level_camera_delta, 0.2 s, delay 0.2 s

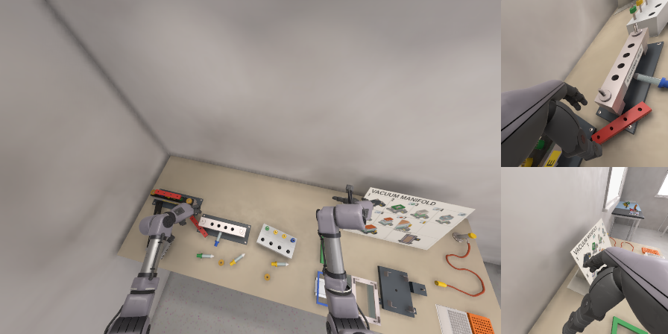R 411 676 205, 2 86 52, 99 5 -12, 96, tips 15 -12 123, 26 105 124, 5 106 125, -16 106 122, -40 102 103. L -304 883 179, -1 100 4, -72 2 -70, 74, tips 15 -3 124, 25 -92 125, 5 -91 125, -11 -40 66, -27 -38 59. Base. Head 0 62. Camera 968, 0 88 47, 100 0 0

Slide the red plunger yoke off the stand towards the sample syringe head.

R500500500 L499507497496500499470t500483500i499514500m500518500r500500500l500500500 B500500500
